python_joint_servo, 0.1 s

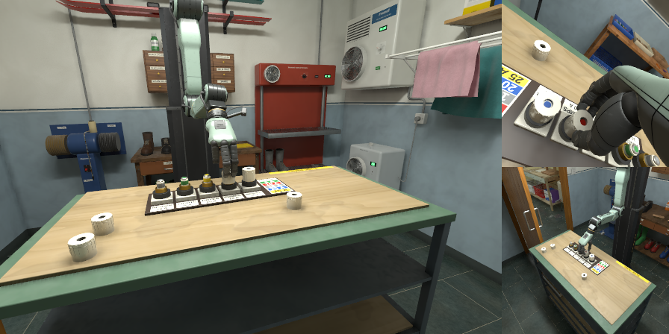R joints -6 -7 109 -8 -67 13, 534 40 90, 0 1 -100, 99 -11 0, 32, tips 19 29 148, 31 80 150, 8 81 149, -13 51 68. Torso joints 835. Base. Camera 1236 -121 300, -91 31 -27, 32 95 -2
arm.servo_j([-0.101, -0.115, 1.908, -0.136, -1.163, 0.230])
arm.gripper.move(0.032)
arm.move_thumb(0.019, 0.029, 0.148)
arm.move_index(0.031, 0.080, 0.150)
arm.move_middle(0.008, 0.081, 0.149)
arm.move_ring(-0.013, 0.051, 0.068)
torso.move(0.835)
base.move(0.000, 0.000, 0.000)

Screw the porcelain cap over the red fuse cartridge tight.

arm.servo_j([-0.192, -0.099, 1.892, -0.337, -1.237, 0.560])
arm.gripper.move(0.018)
arm.move_thumb(0.022, 0.059, 0.139)
arm.move_index(0.029, 0.065, 0.146)
arm.move_middle(0.008, 0.067, 0.144)
